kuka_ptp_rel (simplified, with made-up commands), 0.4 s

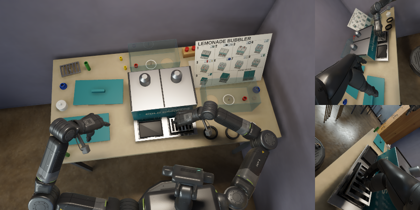R joints 92 45 -68 108 100 -67 -36, 499 -82 77, 13 5 -99, -5 100 4, 3, tips 15 38 123, 22 57 125, 4 57 125, -13 52 121, -27 54 109. L joints 149 71 -93 100 123 -92 -17, 441 318 302, -4 5 -100, -57 82 7, 65, tips 15 8 124, 15 -101 125, 7 -43 74, -10 -40 66, -22 -39 59. Torso joints 111. Base. Camera 133 101 1343, 36 -5 -93, -12 -99 1

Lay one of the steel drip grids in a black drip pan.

R: PTP_REL {A1 -2.17, A2 -0.34, A3 0.72, A4 -2.65, A5 3.41, A6 0.18, A7 -2.12}
R: GRIP(0.0)
L: GRIP(65.6)
